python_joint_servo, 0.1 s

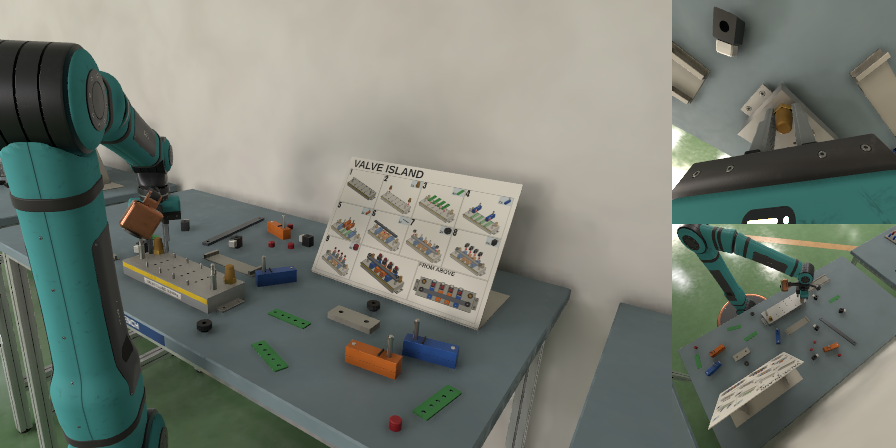R joints -33 -14 125 0 69 168, 426 236 49, 0 0 -100, 70 -71 0, 23. Camera -385 -568 469, 88 37 -31, 40 -92 4
arm.servo_j([-0.573, -0.238, 2.177, 0.001, 1.197, 2.936])
arm.gripper.move(0.023)

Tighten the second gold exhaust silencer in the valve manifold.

arm.servo_j([-0.572, -0.237, 2.177, 0.002, 1.199, 2.769])
arm.gripper.move(0.038)
